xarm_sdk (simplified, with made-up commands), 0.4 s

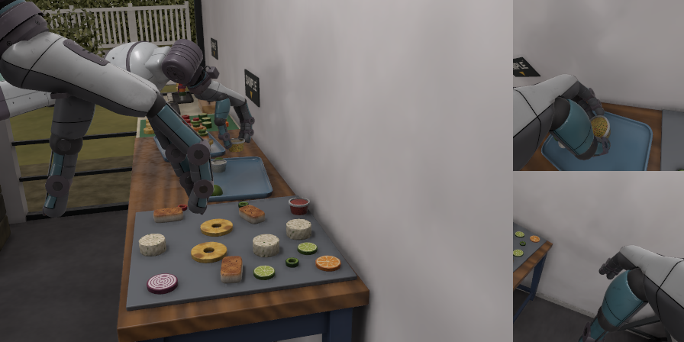R 582 -329 312, 1 0 -100, 100 0 1, 119, tips 21 -14 152, 30 130 154, 6 130 155. L 726 474 145, 12 -11 -99, -70 -72 0, 43, tips 22 -26 153, 34 -89 154, 9 -91 155. Camera 679 -805 496, 7 94 -33, 100 -9 -3
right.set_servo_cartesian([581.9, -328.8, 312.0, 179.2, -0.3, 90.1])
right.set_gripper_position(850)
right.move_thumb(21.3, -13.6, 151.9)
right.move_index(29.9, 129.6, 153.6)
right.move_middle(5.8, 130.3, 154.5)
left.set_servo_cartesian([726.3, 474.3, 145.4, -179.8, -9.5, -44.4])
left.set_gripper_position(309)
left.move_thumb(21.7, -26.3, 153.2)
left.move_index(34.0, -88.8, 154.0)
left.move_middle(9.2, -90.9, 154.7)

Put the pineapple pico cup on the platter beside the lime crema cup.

right.set_servo_cartesian([582.1, -328.9, 312.3, 179.3, -0.1, 90.1])
right.move_thumb(21.2, -13.5, 151.9)
right.move_index(30.0, 129.5, 153.6)
left.set_servo_cartesian([669.9, 538.1, 114.6, -180.4, -9.8, -57.4])
left.set_gripper_position(204)
left.move_thumb(21.6, -31.4, 152.8)
left.move_index(33.8, -88.0, 154.2)
left.move_middle(9.1, -88.6, 154.3)
